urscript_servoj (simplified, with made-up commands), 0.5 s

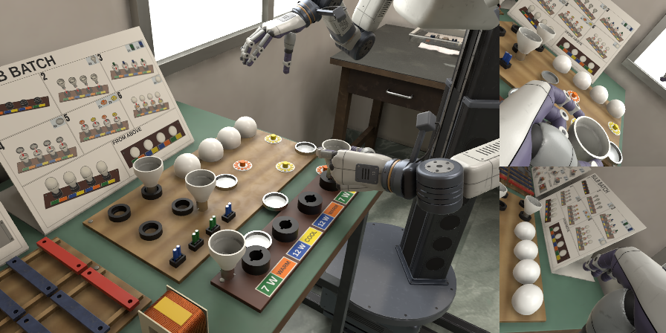R joints 14 13 -46 128 -3 -75 25, 449 30 987, 30 16 -94, 83 44 34, 96, tips 15 -12 123, 21 106 124, 4 106 125, -13 107 122, -28 104 102. L joints -37 24 33 104 116 -66 -14, 314 331 922, 13 -95 -30, -99 -13 -1, 34, tips 14 -14 124, 15 -81 125, 6 -45 63, -10 -43 56, -22 -42 51. Torso joints 782. Base. Camera 489 1061 1358, 0 -84 -55, -100 -1 1
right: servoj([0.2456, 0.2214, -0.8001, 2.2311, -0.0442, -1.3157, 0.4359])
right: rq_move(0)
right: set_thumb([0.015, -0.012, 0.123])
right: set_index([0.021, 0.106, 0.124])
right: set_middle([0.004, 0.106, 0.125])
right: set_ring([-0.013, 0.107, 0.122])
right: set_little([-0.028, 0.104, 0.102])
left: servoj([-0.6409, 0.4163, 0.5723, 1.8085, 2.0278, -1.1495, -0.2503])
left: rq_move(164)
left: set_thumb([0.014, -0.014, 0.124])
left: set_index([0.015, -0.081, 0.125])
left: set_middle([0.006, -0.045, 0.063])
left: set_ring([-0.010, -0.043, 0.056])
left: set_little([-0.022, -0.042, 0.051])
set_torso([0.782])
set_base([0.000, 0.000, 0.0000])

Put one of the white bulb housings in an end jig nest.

left: servoj([-0.6131, 0.4008, 0.5473, 1.7432, 2.0201, -1.1652, -0.3052])
left: rq_move(204)
left: set_thumb([0.016, -0.026, 0.123])
left: set_index([0.016, -0.069, 0.124])
left: set_little([-0.021, -0.042, 0.050])
